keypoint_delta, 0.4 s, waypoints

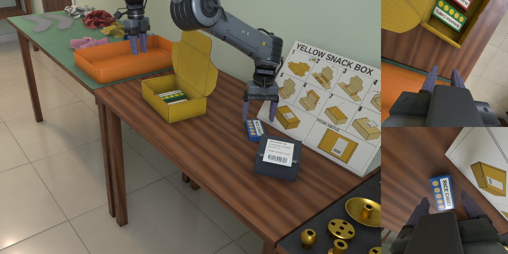R 248 604 1074, 0 100 0, 100 0 2, 80. L -182 504 1393, 8 99 -13, -64 -5 -76, 36. Base. Camera 666, 2 52 85, 100 -4 0

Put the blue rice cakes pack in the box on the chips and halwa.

R500515497499500499499500499 L499500500499500499499501499
